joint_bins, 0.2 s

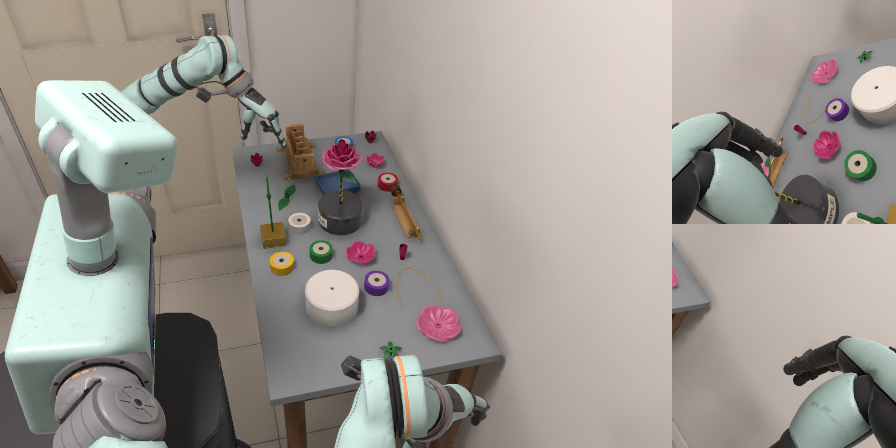R joints 52 82 -8 115 117 -107 62, 479 -314 1103, 0 0 -100, 97 25 0, 81, tips 13 -10 103, 18 89 104, 3 90 105. L joints -19 85 61 117 140 -101 24, 349 414 1099, 0 0 -100, -86 52 0, 59, tips 13 10 103, 13 -86 105, 5 -37 63. Torso joints 211. Base. Camera 265 -609 1754, 18 72 -67, 97 -23 1

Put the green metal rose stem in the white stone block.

128 128 128 128 128 128 128 255 128 128 128 128 128 128 128 128 128 129 118 116 136 114 138 121 127 128 122 124 128 135 122 128 128 128 128 128 128 128
